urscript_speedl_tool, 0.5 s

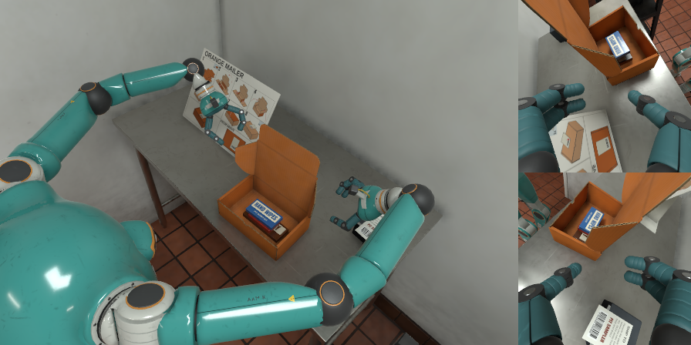R 227 767 574, -53 71 46, 29 -36 89, 58, tips 0 -41 141, 12 34 133, -12 34 134. L -74 766 850, 51 72 -47, -85 35 -40, 58, tips 0 42 141, 12 -34 133, -12 -33 133. Base. Camera 972, 1 74 67, 100 -2 0

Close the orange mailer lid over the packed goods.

speedl(in_tool([-0.007, 0.021, 0.006, -0.02, -0.01, 0.06]), a=5) # right
rq_move(158) # right
set_thumb([0.000, 0.011, -0.011]) # right
set_index([0.000, 0.000, 0.000]) # right
set_middle([0.000, -0.003, 0.000]) # right
speedl(in_tool([-0.006, -0.021, 0.005, 0.01, 0.02, 0.01]), a=5) # left
rq_move(158) # left
set_thumb([0.000, -0.012, -0.009]) # left
set_index([0.000, 0.003, 0.000]) # left
set_middle([0.000, 0.002, -0.001]) # left
set_base([0.000, 0.000, 0.000])
